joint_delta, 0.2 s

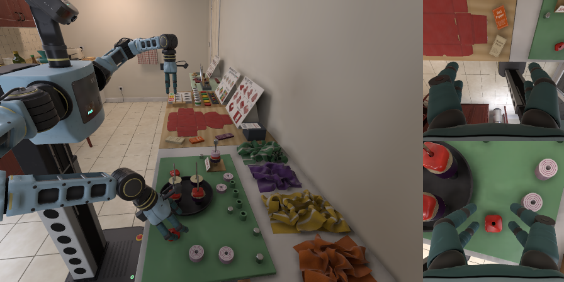R joints 94 97 -122 126 -122 40 -63, 420 -355 923, 49 13 -86, 25 -97 0, 54, tips 19 -35 131, 19 35 131, -19 35 131, -19 -35 131. L joints 142 68 -123 114 112 -98 131, 402 304 1170, 0 0 -100, 0 -100 0, 112, tips 19 66 131, 19 -66 131, -19 -66 131, -19 66 131. Torso joints 763. Base. Camera 455 -787 1444, 13 87 -48, 99 -14 2

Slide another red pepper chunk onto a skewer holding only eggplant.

R499499499499498499502498t500503500i500497500m500497500r500503500 B500500500
